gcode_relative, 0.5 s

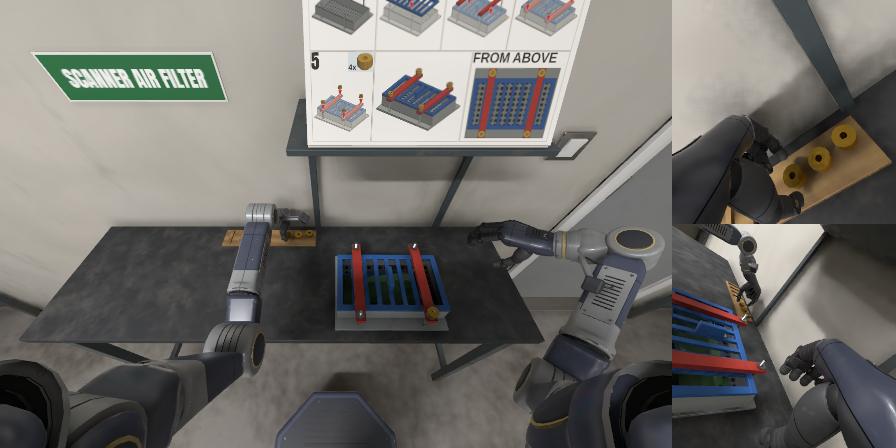R 453 -378 181, 21 31 -93, 53 76 38, 65, tips 15 7 124, 21 86 126, 4 87 125, -12 87 122, -28 89 109. L 640 174 37, 1 0 -100, -100 0 -1, 25, tips 14 -19 124, 15 -75 126, 6 -43 74, -10 -40 66, -21 -40 59. Base. Head 0 49. Camera 112 -1 685, 66 0 -75, 0 -100 0

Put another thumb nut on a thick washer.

T1 G91 G1 X0.0 Y0.0 Z0.0 A0.0 B0.0 C0.0 S64.4
T2 G91 G1 X-0.4 Y-0.5 Z-9.8 A0.0 B0.1 C-0.5 S24.5
